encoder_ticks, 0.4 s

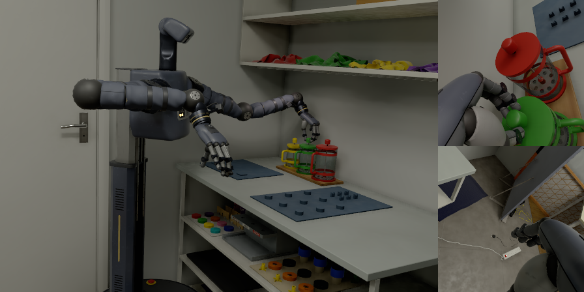R joints 68 101 -67 133 -120 73 -111, 400 -440 240, 0 0 -100, 87 -50 0, 96, tips 15 -12 123, 21 106 124, 4 106 125, -13 107 122, -28 104 102. L joints 57 47 4 40 53 -87 -59, 592 604 190, 0 0 -100, -91 42 0, 19, tips 15 -29 124, 24 -64 126, 6 -63 125, -10 -43 55, -22 -42 50. Torso joints 720. Base. Camera 771 -1750 565, -26 95 -19, 96 28 5
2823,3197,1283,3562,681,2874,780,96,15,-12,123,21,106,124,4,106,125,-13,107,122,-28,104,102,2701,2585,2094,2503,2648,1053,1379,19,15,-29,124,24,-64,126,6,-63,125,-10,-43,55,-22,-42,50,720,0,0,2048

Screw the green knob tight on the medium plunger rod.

2823,3197,1283,3562,681,2874,779,96,15,-12,123,21,106,124,4,106,125,-13,107,122,-28,104,102,2561,2579,2140,2717,2565,1114,1714,29,15,-24,124,24,-69,126,6,-67,125,-10,-43,56,-21,-42,50,720,0,0,2048
